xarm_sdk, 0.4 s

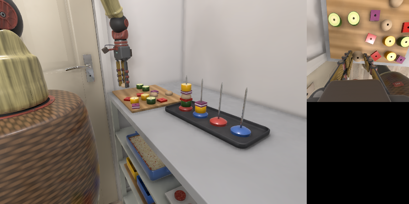R 520 195 80, 1 0 -100, -25 -97 -1, 38. Camera -20 -510 279, 69 65 -33, 68 -74 -3
arm.set_servo_cartesian([519.8, 194.8, 79.9, -179.7, -0.5, -14.3])
arm.set_gripper_position(245)

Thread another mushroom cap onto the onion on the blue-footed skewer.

arm.set_servo_cartesian([524.6, 99.6, 130.5, -179.8, -0.3, -14.3])
arm.set_gripper_position(243)
